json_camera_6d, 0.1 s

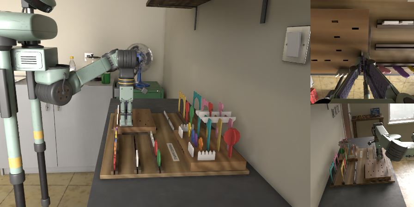R -116 70 1014, -4 97 25, 12 25 -96, 4. Base. Camera 386, 3 -97 -25
{"arm": {"position": [-0.116, 0.070, 1.014], "rotation": [0.993, 0.006, 0.122, 0.116, 0.251, -0.961], "gripper": 0.004}, "base": [0.000, 0.000, 0.000]}

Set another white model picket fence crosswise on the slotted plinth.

{"arm": {"position": [-0.116, 0.072, 1.016], "rotation": [0.993, 0.007, 0.121, 0.115, 0.252, -0.961], "gripper": 0.019}, "base": [0.000, 0.000, 0.000]}
